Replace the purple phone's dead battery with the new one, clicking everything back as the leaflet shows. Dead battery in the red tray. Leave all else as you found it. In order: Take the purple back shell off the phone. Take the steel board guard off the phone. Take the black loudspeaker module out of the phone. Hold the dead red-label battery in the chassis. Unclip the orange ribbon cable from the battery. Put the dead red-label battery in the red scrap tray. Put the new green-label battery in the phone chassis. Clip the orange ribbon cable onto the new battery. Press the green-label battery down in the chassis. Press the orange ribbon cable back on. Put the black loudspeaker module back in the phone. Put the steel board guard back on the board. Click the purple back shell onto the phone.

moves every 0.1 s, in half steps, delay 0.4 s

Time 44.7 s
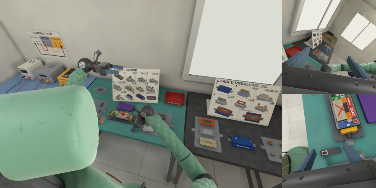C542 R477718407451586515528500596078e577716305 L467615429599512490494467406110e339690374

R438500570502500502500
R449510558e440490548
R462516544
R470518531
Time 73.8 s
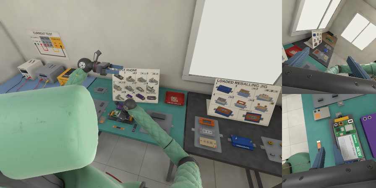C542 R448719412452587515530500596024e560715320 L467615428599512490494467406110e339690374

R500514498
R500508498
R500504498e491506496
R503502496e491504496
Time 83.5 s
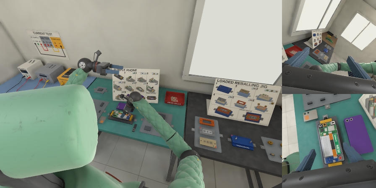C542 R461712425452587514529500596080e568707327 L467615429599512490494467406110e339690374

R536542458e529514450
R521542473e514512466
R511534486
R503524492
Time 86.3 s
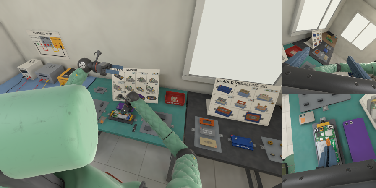C542 R454718433452587514528500596002e558706333 L467615429599512490494467406110e339690374

R502506498
R500510498
R500510498
R500510498
R500512498
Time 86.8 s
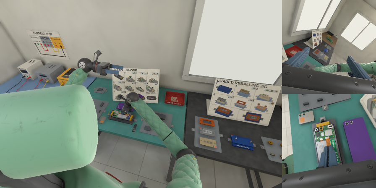C542 R454719433452587514528500596002e559706332 L466615429599512490494467406110e339690374

hold
hold
R501504496
R501496496
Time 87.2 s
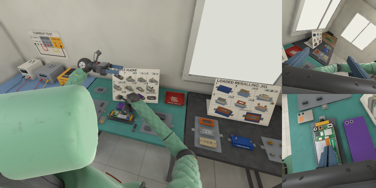C542 R454720433452587514528500596002e558707332 L467615428599512490494468406110e339690374

R501486496
R501478496
hold
R501490496
R500496498
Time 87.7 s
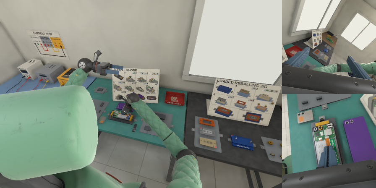C542 R454720433452587514528500596002e559706332 L467615429599512490494467406110e339690374

hold
hold
hold
R506496491500500500540
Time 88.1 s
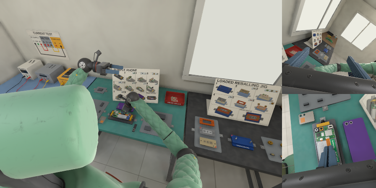C542 R454717433452587514528500596002e559706333 L467615428599512490494467406110e339690374

R513494484500500500540
R523490472500500500540e513508484
R533486461500500500540e523512474
R546484447500500500540
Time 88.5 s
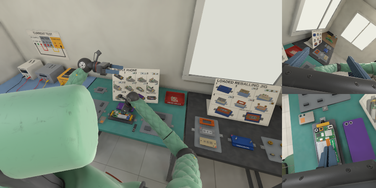C542 R454717432452587514528500596002e559706333 L467615429599512490494467406110e339690374

R559482433500500500538
R567488425
R567496423
R555516433e547512441
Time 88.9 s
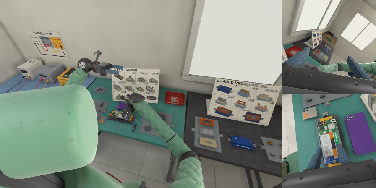C542 R461715425452587514528500596042e566708327 L467615429599512490494467406110e339690374

R542532451498500498500e530514448
R526542470e515514464
R515540484e506510477
R506528491
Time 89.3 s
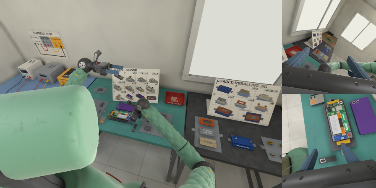C542 R474715409453587515529500596080e580710313 L467615428599512490494468406110e339690374

R501512496
R500504498
hold
hold
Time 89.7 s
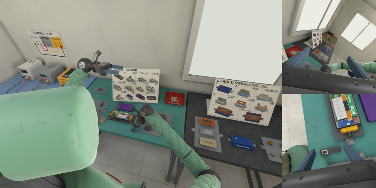C542 R478723405453587514529500596080e582712306 L466615429599512490494467406110e339690374

R502504498
R502512498
R501516496500498500500
R501514496
R502510498
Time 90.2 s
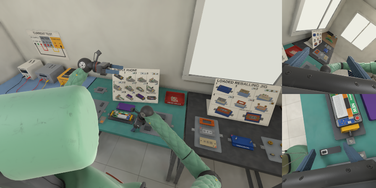C542 R478724405453587514529500596080e582713306 L467615429599512490494467406110e339690374

R502506498
R500502498
hold
hold
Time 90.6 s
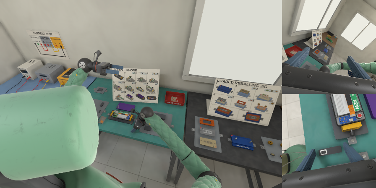C542 R478728405453587513528500596080e582713305 L467615429599512490494467406110e339690374

hold
R500496498502500500460
R500496498502500500460
R501498496500500500460
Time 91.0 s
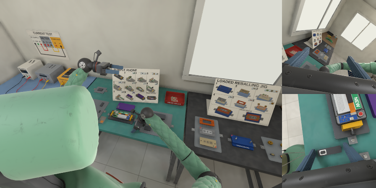C542 R478729405453587513528500596080e582713305 L467615429599512490494467406110e339690374

R503498496500500500460
R502498498500500500490
R500498498500500500490
R500494498500500500490
R500490498
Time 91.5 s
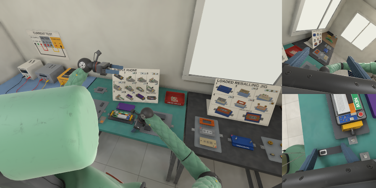C542 R478729405453587514528500596068e582713304 L467615429599512490494467406110e339690374

R500480498
R500468500
R497456504
R494444511e486488534
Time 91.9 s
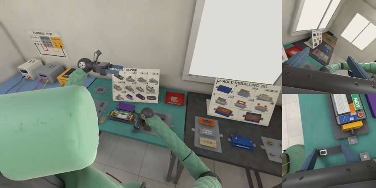C542 R478728405453587514528500596068e582713305 L467615429599512490494467406110e339690374

R485436526
R476440542
R467452559
R464472567
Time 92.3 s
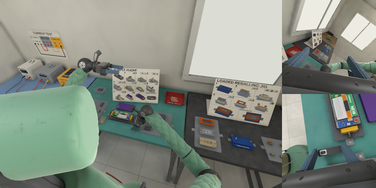C542 R477719407453587514528500596068e582711309 L467615429599512490494467406110e339690374

R464492563500502500500
R472514552
R482528531e469506515
R491530517e477510504
